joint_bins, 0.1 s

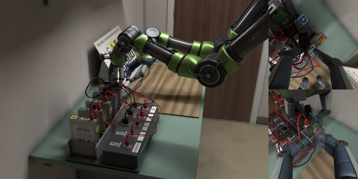R joints -3 23 81 62 -99 39, 664 -18 178, 51 57 -64, 75 -67 0, 23, tips 0 -21 146, 12 20 146, -12 20 146. L joints -15 33 76 15 -66 139, 728 44 175, 22 12 -97, 64 -77 5, 25, tips 0 8 145, 12 -16 146, -12 -51 147. Torso joints 719. Base. Camera 318 1142 690, 24 -87 -43, -96 -26 -2

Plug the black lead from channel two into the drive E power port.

128 128 128 128 128 128 48 128 128 128 128 128 128 128 128 128 128 128 128 128 128 128 56 128 128 128 128 128 128 128 128 128 128 128 128 128
